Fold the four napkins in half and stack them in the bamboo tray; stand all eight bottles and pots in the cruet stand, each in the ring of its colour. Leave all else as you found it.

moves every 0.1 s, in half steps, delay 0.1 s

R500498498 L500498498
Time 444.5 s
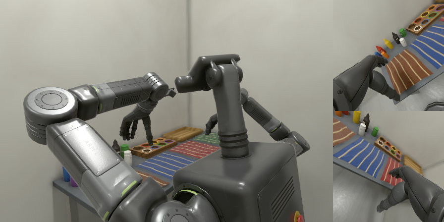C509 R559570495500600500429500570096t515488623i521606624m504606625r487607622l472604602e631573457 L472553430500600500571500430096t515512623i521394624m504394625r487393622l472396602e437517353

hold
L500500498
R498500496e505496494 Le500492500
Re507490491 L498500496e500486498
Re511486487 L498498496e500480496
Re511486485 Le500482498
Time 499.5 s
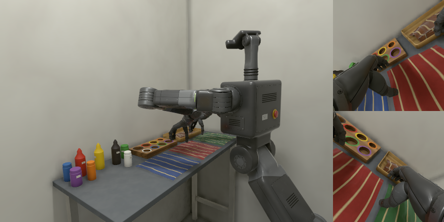C509 R549590600492600498419495559074t515503624i521592625m504593625r488593622l472594608e636588583 L518590559500600508581505441066t515492625i521412626m504409625r487408622l473408608e477521494

R513474579500504504500t500501500i500499500m500499500 L513474583504504502500t500499500m500501500
R511478579501504506500t500506500i500497500m500497500r500497500l501498501 L511478581506504503500t500494499i500505500m500503500r500504500l500503501
R507484579t500498500i500499500 L507484581t500500499i500501500m500503500l500503501
R503488579502502504500t500500499i500498500m500497500r500498500l500498501 L505488581506502501500t500495500i500505500m500504500r500504500l500504501
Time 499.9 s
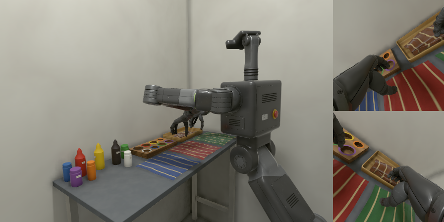C509 R551586614489599498420493560067t515508625i521589625m504590625r488590622l473592608e639584588 L519586573499599510580507440060t515489625i521415626m504412625r487412622l473411609e482519504

R499492576t500502500m500499500r500498500 L501492580504502500500t500502500i500500499m500502500r500502500e530500545
R495496576500502502500t500508500i500496500m500498500r500497500l500497501 L499496580t500496500i500501500r500504500l500504500e527502540
R491500576498502500500t500502500i500499500m500499500 L495500580500502498500t500488499i500505500m500503500e529504541
R487506577496502498500t500506500i500497500m500497500r500497500l500497500 L493506580500502496500t500497500i500504500m500505500r500504500l500503500e529512539
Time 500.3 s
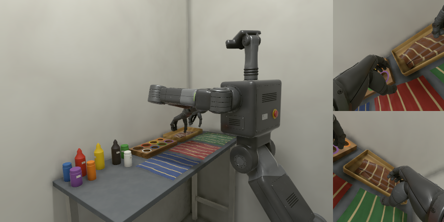C509 R550586629489599497421493561061t515512624i521586625m504588625r488587622l473589609e637580592 L519586589499599511579507439055t515486625i521417625m504415625r487416622l473415609e487519512

R481506579496500498500t500498500l500499500 L489506581501500494500m500505500l500502500e533510539
R479510578496500498500t500502500m500499500r500497500l500498500 L487512579499500494500t500498500i500502500m500502500r500504500l500504500
R475516578498500496500t500508500i500495500m500498500 L485518581t499500500m500502500r500502500l500501500
R473522578498500496500t500501500i500497500m500496500r500497500l500497500 L483524579498500496500t500497500i500502500r500504500l500503500
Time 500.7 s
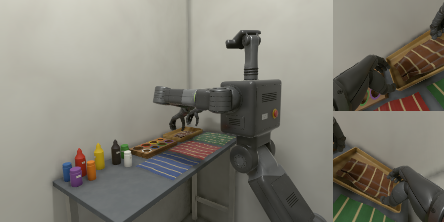C509 R546588645491599494421497561056t515514624i521584626m504586625r488584622l473586610e630574597 L517588606503600509579503439048t515483624i521421625m504419625r487420622l473419609e494522520

R472522572498500498500t500504500i500497500m500497500 L482524573500500496500t501489498i500506499m500505499
R473522562498502498500t500496500m500498500 L483522563500500496500t500499500i500503500m500505500r500503500l500503500
R476516546m500498500 L486518547500500496500t500497500i500502500m500502500
R483512531500500498500 L489512533t499505501i500499501m500501501
